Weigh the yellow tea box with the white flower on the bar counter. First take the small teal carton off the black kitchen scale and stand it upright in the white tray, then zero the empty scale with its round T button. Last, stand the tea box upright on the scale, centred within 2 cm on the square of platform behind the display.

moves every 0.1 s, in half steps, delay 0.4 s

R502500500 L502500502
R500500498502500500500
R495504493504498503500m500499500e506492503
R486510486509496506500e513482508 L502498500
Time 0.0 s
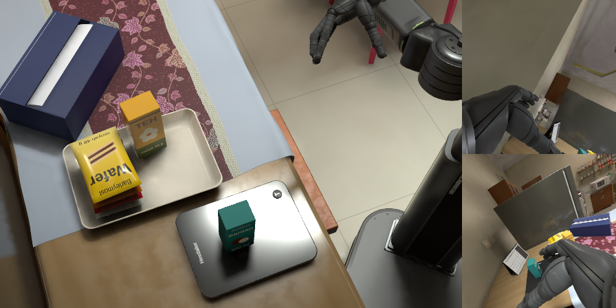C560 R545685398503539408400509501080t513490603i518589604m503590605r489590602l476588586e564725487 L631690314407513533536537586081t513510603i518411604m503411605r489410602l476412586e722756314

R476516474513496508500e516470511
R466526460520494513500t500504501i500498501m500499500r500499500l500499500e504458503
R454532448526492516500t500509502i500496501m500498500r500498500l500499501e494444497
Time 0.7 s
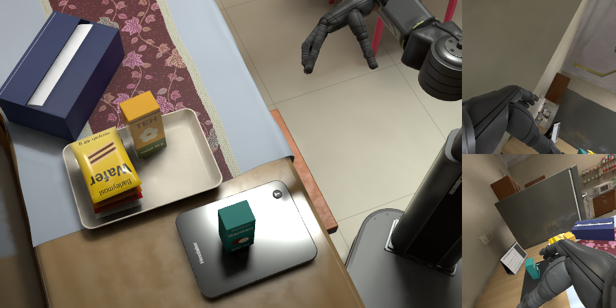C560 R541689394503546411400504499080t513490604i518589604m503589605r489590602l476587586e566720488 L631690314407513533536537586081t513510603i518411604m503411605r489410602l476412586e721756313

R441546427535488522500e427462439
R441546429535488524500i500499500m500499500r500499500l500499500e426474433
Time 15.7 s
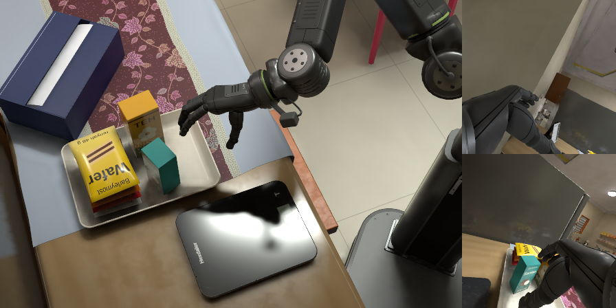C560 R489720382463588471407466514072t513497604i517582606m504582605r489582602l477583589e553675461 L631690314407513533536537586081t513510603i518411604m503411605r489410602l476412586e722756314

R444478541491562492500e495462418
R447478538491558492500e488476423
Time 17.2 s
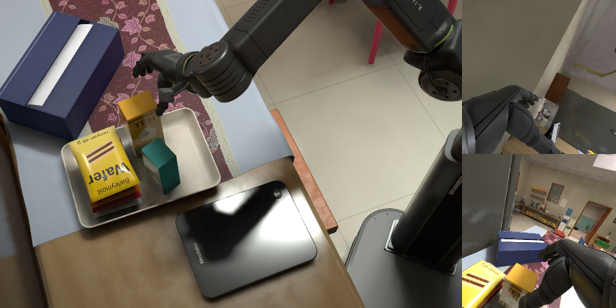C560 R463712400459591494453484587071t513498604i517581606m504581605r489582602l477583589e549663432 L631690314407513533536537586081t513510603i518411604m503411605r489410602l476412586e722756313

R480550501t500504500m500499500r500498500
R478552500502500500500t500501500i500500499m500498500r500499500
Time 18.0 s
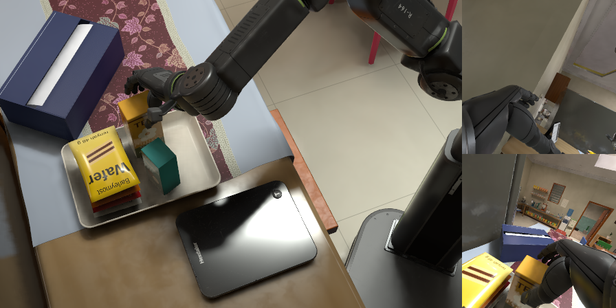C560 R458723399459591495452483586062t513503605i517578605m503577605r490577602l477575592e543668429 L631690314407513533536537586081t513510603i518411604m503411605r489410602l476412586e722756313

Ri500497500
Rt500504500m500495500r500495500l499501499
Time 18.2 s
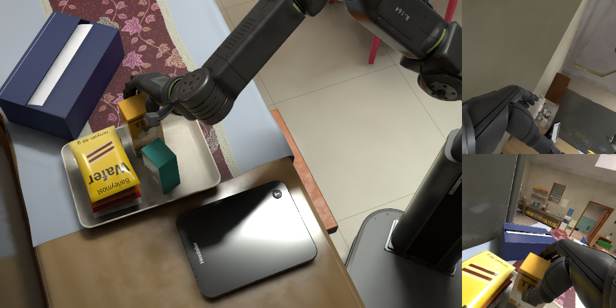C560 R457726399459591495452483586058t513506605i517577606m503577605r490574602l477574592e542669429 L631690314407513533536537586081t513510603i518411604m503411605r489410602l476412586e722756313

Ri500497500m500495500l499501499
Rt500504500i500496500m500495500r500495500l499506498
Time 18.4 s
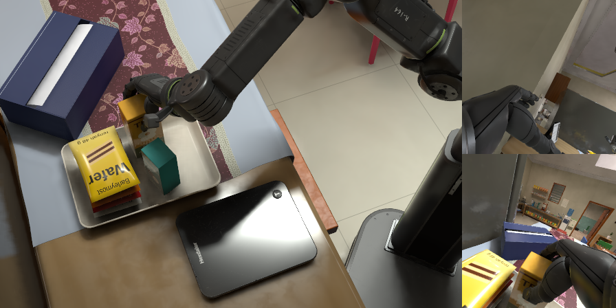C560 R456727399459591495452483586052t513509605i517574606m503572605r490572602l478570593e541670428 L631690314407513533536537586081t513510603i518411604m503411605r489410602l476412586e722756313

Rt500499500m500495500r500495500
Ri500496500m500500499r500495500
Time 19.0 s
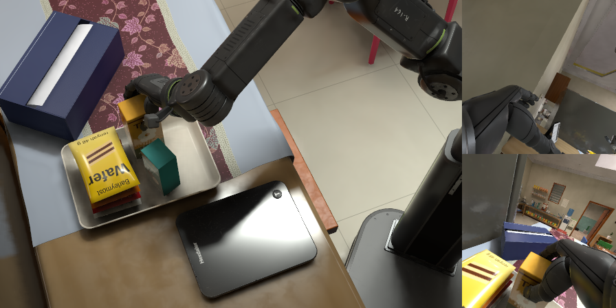C560 R456727399459591495452483586044t513511605i517568606m503566606r490565602l478571593e541670428 L631690314407513533536537586081t513510603i518411604m503411605r489410602l476412586e722756313

Rt500513499i500495499m500496499r500498500
Rt501517498i500492499m500496499l499502499
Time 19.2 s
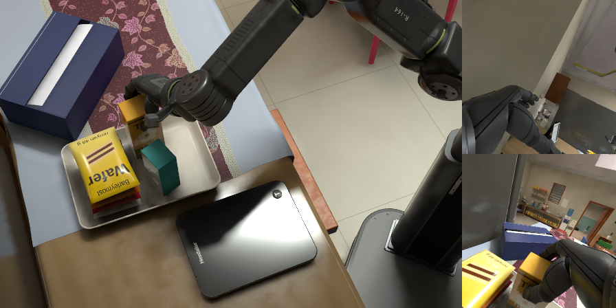C560 R456727399459591495452483586044t513509605i517566606m503566605r490564602l477572592e541670428 L631690314407513533536537586081t513510603i518411604m503411605r489410602l476412586e722756313

Rt501515498i500491499r500498499
R504494501t501515498i500489499m500495500r500497499
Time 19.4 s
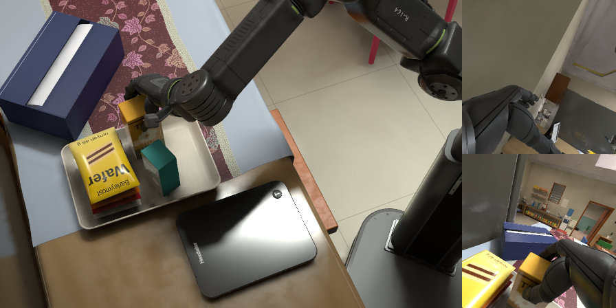C560 R456727399459591495452483586045t513508605i517565606m503567605r490565602l477573592e541670428 L631690314407513533536537586081t513510603i518411604m503411605r489410602l476412586e722756313

R504486501i500489498
R504468501500498500500r500498500
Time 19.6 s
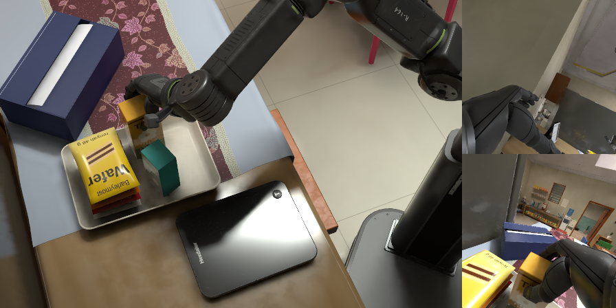C560 R456727399459591495452483586041t513511605i517565605m503565605r490564602l477573592e541670428 L631690314407513533536537586081t513510603i518411604m503411605r489410602l476412586e722756313

R504448503m500496499
R504426503500496500500
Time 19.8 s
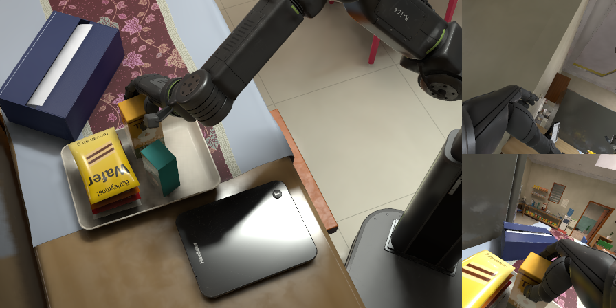C560 R456727399459591495452483586041t513512605i517565606m503565605r490564602l477572593e541670428 L631690314407513533536537586081t513510603i518411604m503411605r489410602l476412586e722756313

R506404501500496500500
R511388494500494502500
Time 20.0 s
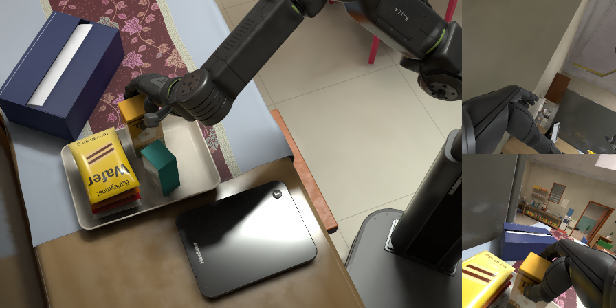C560 R456727399459591495452483586040t513511605i517565606m503564605r490564602l477572593e541670428 L631690314407513533536537586081t513510603i518411604m503411605r489410602l476412586e722756313

R521380483500494502500
R531394471500488500500
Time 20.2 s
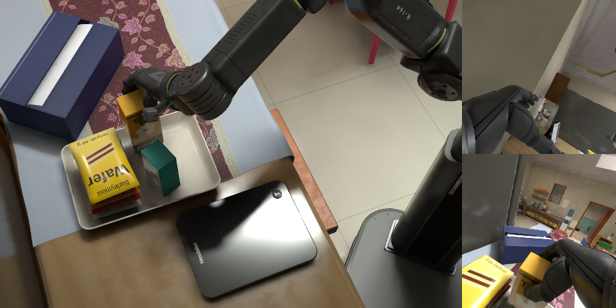C560 R456723399459591495451483586040t513511605i517564605m503564605r490564602l477572593e542669429 L631690314407513533536537586081t513510603i518411604m503411605r489410602l476412586e722756313

R541418462500480500500
R543448459500470500500
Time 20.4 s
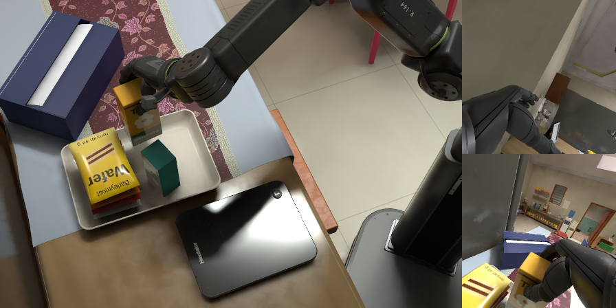C560 R456713399459591494450483585040t513511605i517564605m503564605r490564602l477572593e544667429 L631690314407513533536537586081t513510603i518411604m503411605r489410602l476412586e722756313

R543470461500462500500
R543486459500458500500
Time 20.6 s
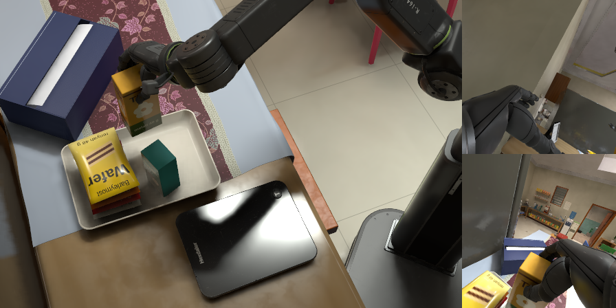C560 R458702397459591493448483584040t513511605i517564605m503564605r490563602l477572593e547664429 L631690314407513533536537586081t513510603i518411604m503411605r489410602l476412586e722756313

R546496455500456500500
R551504448498456500500
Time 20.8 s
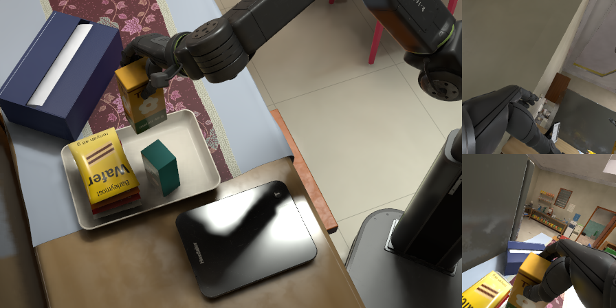C560 R461696393460591490443483580040t513511605i517564605m503564605r490563602l477572592e549662429 L631690314407513533536537586081t513510603i518411604m503411605r489410602l476412586e722756313

R557508440498454500500e497514540
R561510437498454500500e488522538 L504500501
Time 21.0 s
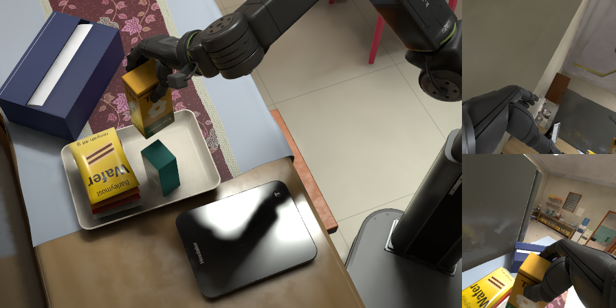C560 R464694390461591487436483575040t513511605i517564605m503564605r490563602l477573592e552661431 L631690314407513533536537586081t513510603i518411604m503411605r489410602l476412586e722756313

R561512435500454500500e487522532
R561514437500456500500
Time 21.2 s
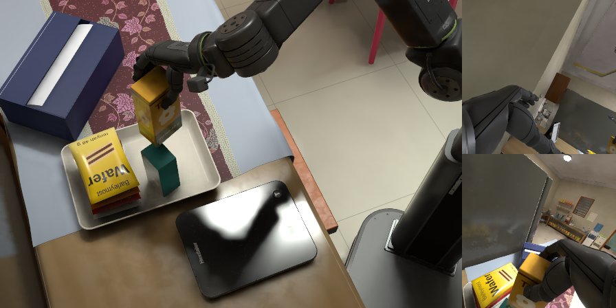C560 R469693385463591481424483563040t513511605i517564605m503564605r490563602l477573592e553660435 L631690314407513533536537586081t513510603i518411604m503411605r489410602l476412586e722756313

R561516435500456498500
R561514437498456498500
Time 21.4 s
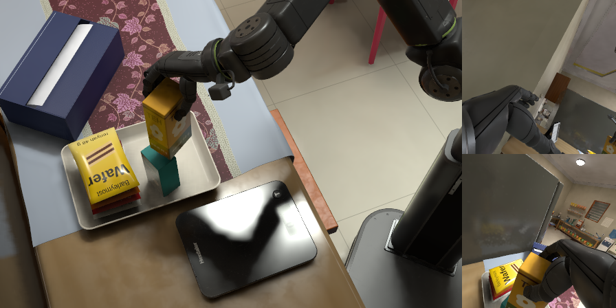C560 R474694379466591476416483552040t513511605i517564605m503564605r490563602l477573592e554661438 L631690314407513533536537586081t513510603i518411604m503411605r489410602l476412586e722756313

R557516440498454498500e473532516
R551516448498454500500e463546518
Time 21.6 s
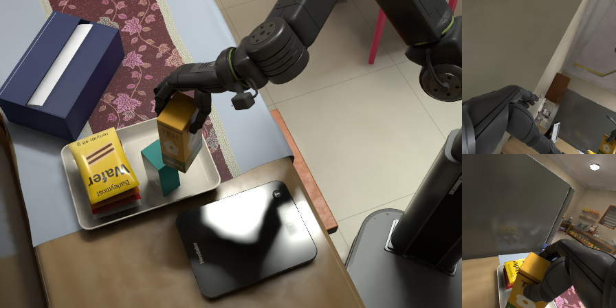C560 R479696373470591471410483539040t513511605i517564605m503564605r490563602l477573592e553663442 L631690314407513533536537586081t513510603i518411604m503411605r489410602l476412586e722756314

R542516454500454500500
R537522460500456500500
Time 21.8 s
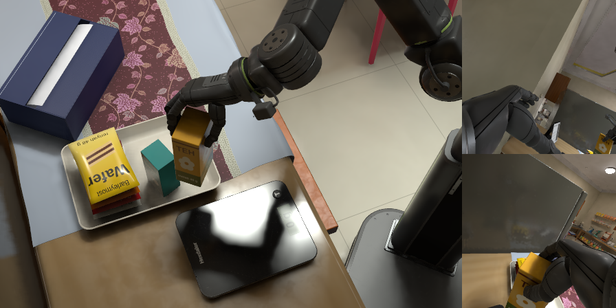C560 R483697368473591469406482530040t513511605i517564605m503564605r490563602l477573592e552664443 L631690314407513533536537586081t513510603i518411604m503411605r489410602l476412586e722756314

R537528460500458498500
R541544458498466498500
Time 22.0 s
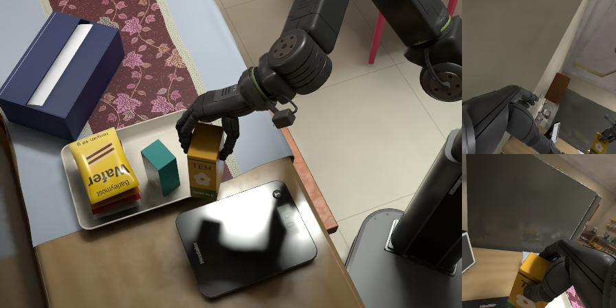C560 R490699361479591465402483513040t513511605i517564605m503564605r490563602l477573592e551666444 L631690314407513533536537586081t513510603i518411604m503411605r489410602l476412586e722756314

R541566458498476500500
R534580465498486500500
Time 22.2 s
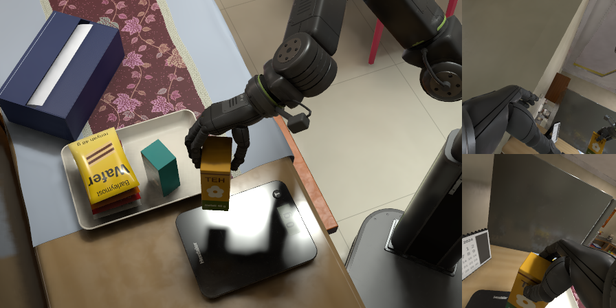C560 R493700357484591462402483500040t513511605i517564605m503564605r490563602l477574592e547670446 L631690314407513533536537586081t513510603i518411604m503411605r489410602l476412586e722756314

R522580479500492500500
R511564494500494500500
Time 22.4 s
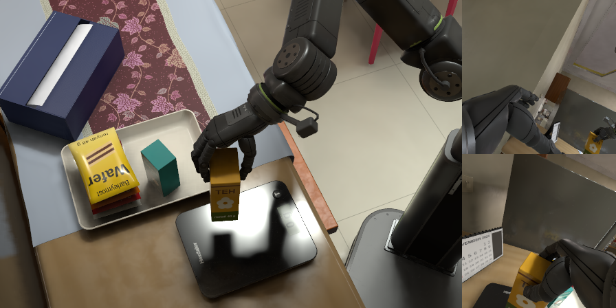C560 R497703353490591461402483487040t513511605i517564605m503564605r490563602l477574592e545673447 L631690314407513533536537586081t513510603i518411604m503411605r489410602l476412586e722756314

R506546501
R504526503
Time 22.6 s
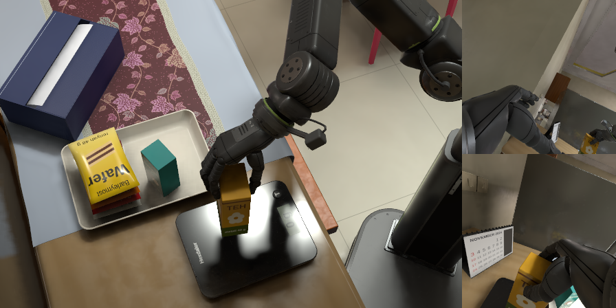C560 R499708350492591460403483482040t513511605i517564605m503564605r490563602l477574592e543675446 L631690314407513533536537586081t513510603i518411604m503411605r489410602l476412586e722756314

R504510503500498498500
hold
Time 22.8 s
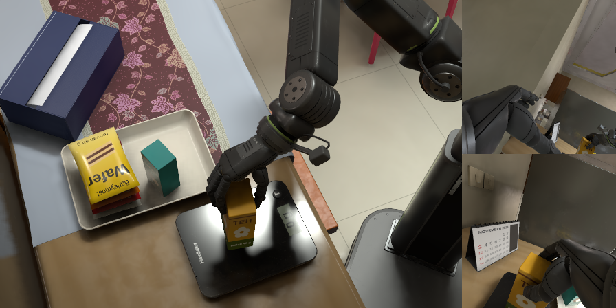C560 R501715347493591460404483479040t513511605i517564605m503564605r490563602l477574592e541677445 L631690314407513533536537586081t513510603i518411604m503411605r489410602l476412586e722756314

hold
hold
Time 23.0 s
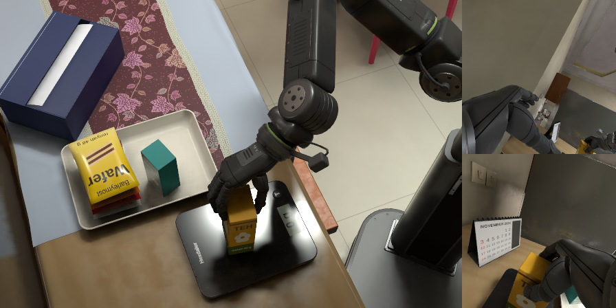C560 R502721347493591459404483477040t513511605i517564605m503564605r490563602l477574592e540678445 L631690314407513533536537586081t513510603i518411604m503411605r489410602l476412586e722756314

R502498502
hold
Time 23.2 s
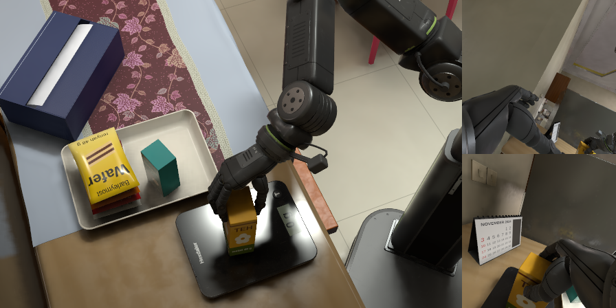C560 R502722347494591459404484477040t513511605i517564605m503564605r490563602l477574592e540679445 L631690314407513533536537586081t513510603i518411604m503411605r489410602l476412586e722756314

hold
R501498504
hold
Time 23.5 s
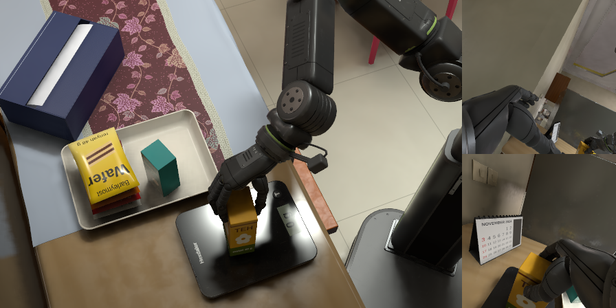C560 R502722347495591460404484477040t513511605i517564605m503564605r490563602l477574592e540679445 L631690314407513533536537586081t513510603i518411604m503411605r489410602l476412586e722756314

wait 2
R502500500
R502504500
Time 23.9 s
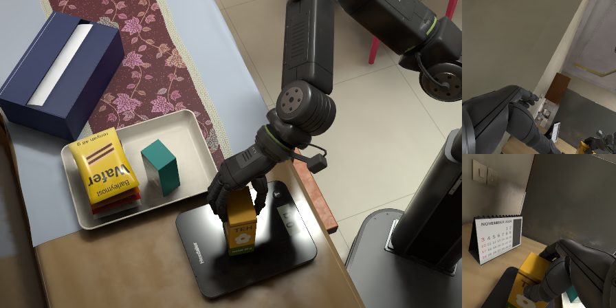C560 R502722347495591460404484477040t513511605i517564605m503564605r490563602l477574592e540679445 L631690314407513533536537586081t513510603i518411604m503411605r489410602l476412586e722756314

R502508500
R502510502
R502508502
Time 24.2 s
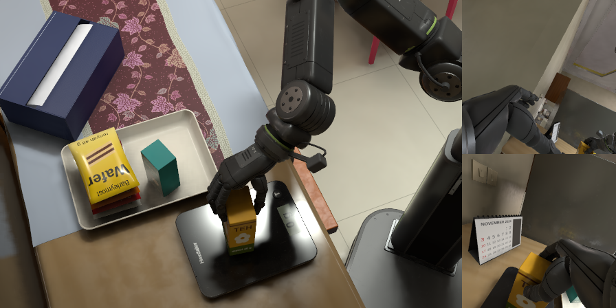C560 R502722347495591460404484477040t513511605i517564605m503564605r490563602l477574592e540679445 L631690314407513533536537586081t513510603i518411604m503411605r489410602l476412586e722756314

R502504502t500512498i500493499
R502502502500500498500t500504500i500498500m500499500r500499500l500501500
